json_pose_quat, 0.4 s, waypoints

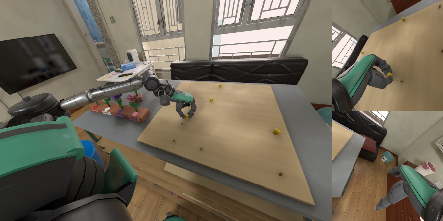R 482 -323 1134, 0 0 -100, 100 0 0, 96, tips 15 -12 123, 21 106 124, 4 106 125, -13 107 122, -28 104 102. L 453 292 880, 4 -2 -100, -85 52 -4, 9, tips 15 -35 124, 23 -59 125, 6 -59 125, -10 -41 64, -21 -39 58. Base. Head 45 30. Camera 165 64 1215, 48 61 -62, 69 -71 -16
{"right": {"position": [0.482, -0.323, 1.134], "rotation": [0.000, -0.707, -0.707, 0.000], "gripper": 0.096, "thumb": [0.015, -0.012, 0.123], "index": [0.021, 0.106, 0.124], "middle": [0.004, 0.106, 0.125], "ring": [-0.013, 0.107, 0.122], "little": [-0.028, 0.104, 0.102]}, "left": {"position": [0.453, 0.292, 0.880], "rotation": [0.013, -0.491, 0.871, -0.018], "gripper": 0.009, "thumb": [0.015, -0.035, 0.124], "index": [0.023, -0.059, 0.125], "middle": [0.006, -0.059, 0.125], "ring": [-0.010, -0.041, 0.064], "little": [-0.021, -0.039, 0.058]}, "base": [0.000, 0.000, 0.000], "head": [0.784, 0.518]}

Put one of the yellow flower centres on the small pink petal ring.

{"left": {"position": [0.453, 0.291, 0.900], "gripper": 0.000, "thumb": [0.015, -0.040, 0.124], "index": [0.023, -0.055, 0.125], "middle": [0.006, -0.055, 0.124], "ring": [-0.010, -0.041, 0.061], "little": [-0.021, -0.040, 0.056]}}
